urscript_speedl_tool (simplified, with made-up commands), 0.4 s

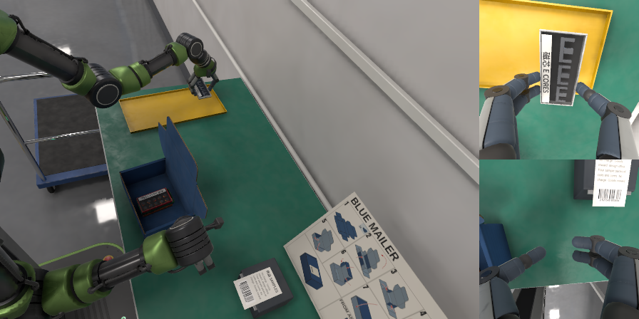R 21 777 306, 28 96 0, 47 -13 -87, 36, tips 0 -27 129, 12 26 131, -12 26 131. L -29 805 1024, -4 99 9, 90 -1 44, 51, tips 0 33 145, 12 -35 146, -12 -35 146. Base. Camera 913, 12 76 63, 99 -16 0

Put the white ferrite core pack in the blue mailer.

right: speedl(in_tool([0.000, 0.000, 0.000, 0.00, 0.00, 0.00]), a=5)
right: rq_move(182)
right: set_thumb([0.000, 0.000, 0.000])
right: set_index([0.000, 0.000, 0.000])
right: set_middle([0.000, 0.000, 0.000])
left: speedl(in_tool([-0.118, -0.228, -0.085, -0.03, 0.10, 0.74]), a=5)
left: rq_move(182)
left: set_thumb([0.000, 0.000, 0.000])
left: set_index([0.000, 0.000, 0.000])
left: set_middle([0.000, 0.000, 0.000])
set_base([0.000, 0.000, 0.000])
